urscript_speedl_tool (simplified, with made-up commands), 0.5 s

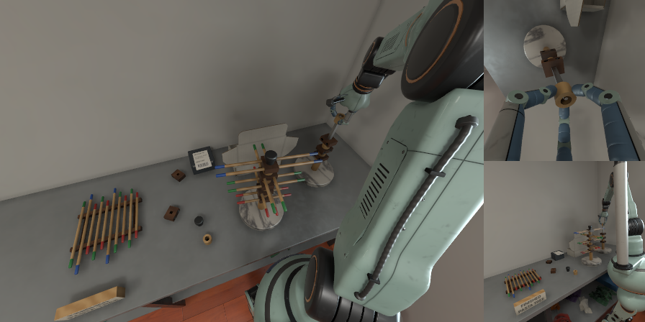R 376 414 561, 8 95 30, 24 -31 92, 28, tips 0 -22 146, 20 10 146, -19 11 146. Base. Head -22 50. Camera 766, 0 77 64, 100 0 0

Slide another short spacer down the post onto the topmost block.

speedl(in_tool([0.000, -0.035, 0.107, 0.00, 0.00, 0.00]), a=5)
rq_move(231)
set_thumb([0.000, 0.000, 0.000])
set_index([0.000, 0.000, 0.000])
set_middle([0.000, 0.000, 0.000])
set_base([0.000, 0.000, 0.000])
set_head([0.00, 0.00])
